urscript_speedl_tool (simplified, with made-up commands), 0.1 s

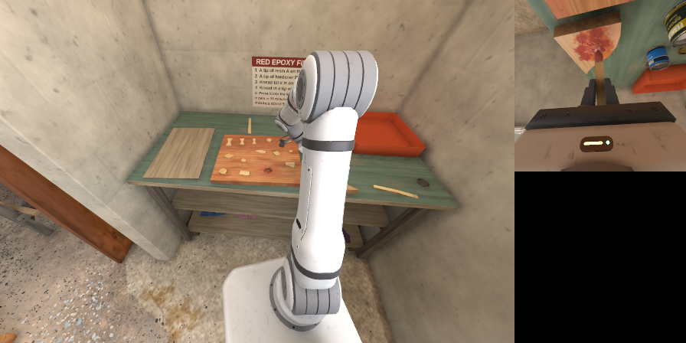R 263 488 546, 69 71 -11, 16 0 99, 16. Base. Camera 627, 0 73 68, 100 0 0

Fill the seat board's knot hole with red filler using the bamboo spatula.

speedl(in_tool([0.149, 0.011, -0.158, -0.82, 0.07, -0.87]), a=5)
rq_move(238)
set_base([0.000, 0.000, 0.00])
